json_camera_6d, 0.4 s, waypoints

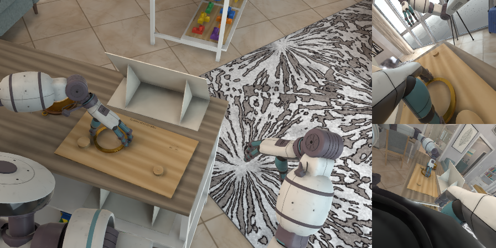R 263 148 1289, -7 65 76, -74 -55 40, 119, tips 21 -14 152, 30 130 154, 6 130 154. L -305 54 1582, -3 65 75, -96 -24 17, 119, tips 22 17 150, 30 -131 153, 6 -133 153. Base. Camera 2143, 6 -65 -76
{"right": {"position": [0.263, 0.148, 1.289], "rotation": [-0.672, 0.534, -0.514, -0.737, -0.546, 0.397], "gripper": 0.119, "thumb": [0.021, -0.014, 0.152], "index": [0.030, 0.130, 0.154], "middle": [0.006, 0.130, 0.154]}, "left": {"position": [-0.305, 0.054, 1.582], "rotation": [-0.294, 0.716, -0.633, -0.955, -0.242, 0.169], "gripper": 0.119, "thumb": [0.022, 0.017, 0.150], "index": [0.030, -0.131, 0.153], "middle": [0.006, -0.133, 0.153]}, "base": [0.000, 0.000, 0.000]}

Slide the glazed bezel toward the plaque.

{"right": {"position": [0.262, 0.148, 1.289], "rotation": [-0.672, 0.533, -0.514, -0.737, -0.546, 0.398], "gripper": 0.119, "thumb": [0.021, -0.014, 0.152], "index": [0.030, 0.130, 0.154], "middle": [0.006, 0.130, 0.155]}, "left": {"position": [-0.340, 0.019, 1.610], "rotation": [-0.251, 0.726, -0.640, -0.967, -0.209, 0.142], "gripper": 0.114, "thumb": [0.021, 0.010, 0.152], "index": [0.029, -0.126, 0.154], "middle": [0.006, -0.130, 0.154]}, "base": [0.000, 0.000, 0.000]}
